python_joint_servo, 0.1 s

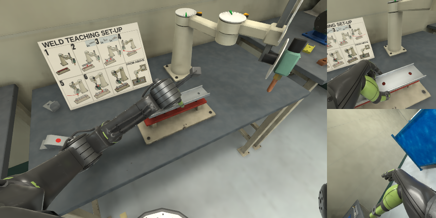R joints 38 30 -3 140 127 111 -84, 379 -462 447, 81 -58 -8, -57 -81 11, 96, tips 15 -12 123, 21 106 124, 4 106 125, -13 107 122, -28 104 102. L joints 41 13 -47 107 4 -96 93, 540 36 123, 28 -38 -88, -81 -59 0, 35, tips 15 -12 125, 14 -77 126, 6 -45 63, -11 -43 56, -23 -42 51. Torso joints 360. Base. Head 10 50. Camera 99 12 584, 63 11 -77, 17 -98 0
right.servo_j([0.663, 0.523, -0.045, 2.438, 2.224, 1.933, -1.458])
right.gripper.move(0.096)
right.move_thumb(0.015, -0.012, 0.123)
right.move_index(0.021, 0.106, 0.124)
right.move_middle(0.004, 0.106, 0.125)
right.move_ring(-0.013, 0.107, 0.122)
right.move_little(-0.028, 0.104, 0.102)
left.servo_j([0.711, 0.235, -0.820, 1.866, 0.067, -1.680, 1.624])
left.gripper.move(0.035)
left.move_thumb(0.015, -0.012, 0.125)
left.move_index(0.014, -0.077, 0.126)
left.move_middle(0.006, -0.045, 0.063)
left.move_ring(-0.011, -0.043, 0.056)
left.move_little(-0.023, -0.042, 0.051)
torso.move(0.360)
base.move(0.000, 0.000, 0.000)
head.move(0.174, 0.872)

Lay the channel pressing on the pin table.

left.servo_j([0.701, 0.240, -0.821, 1.864, 0.063, -1.667, 1.625])
left.gripper.move(0.020)
left.move_thumb(0.017, -0.030, 0.122)
left.move_index(0.016, -0.061, 0.123)
left.move_ring(-0.010, -0.043, 0.056)
left.move_little(-0.022, -0.042, 0.050)
head.move(0.172, 0.871)
